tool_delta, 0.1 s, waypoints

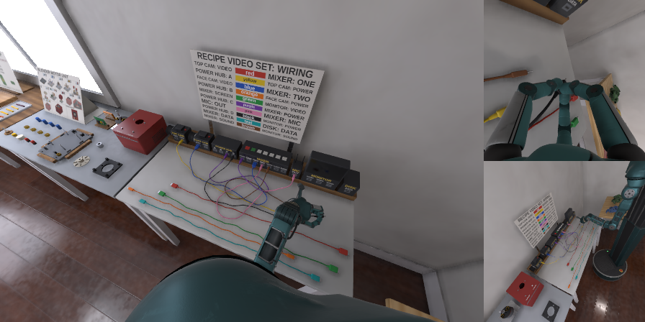R 317 707 308, 86 51 5, 31 -44 -84, 1, tips 0 -12 152, 0 0 146, -12 7 151. Base. Head -18 50. Camera 794, 0 76 65, 100 0 0

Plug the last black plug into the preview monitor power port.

R519483496514508491499t500516491i492495494m519489488 B500500500 E501500
